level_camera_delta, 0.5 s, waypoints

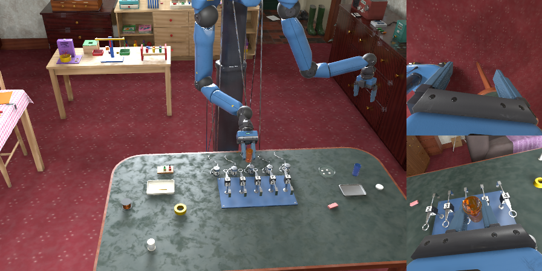R 221 1094 1366, 5 52 -85, -100 0 -6, 33. L 931 1069 1895, 13 99 -2, 61 -9 -79, 94. Base. Camera 1257, 0 58 81, 100 -1 0

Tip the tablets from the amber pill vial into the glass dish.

R499500500500500500490 L499500500500500500500 B516605517
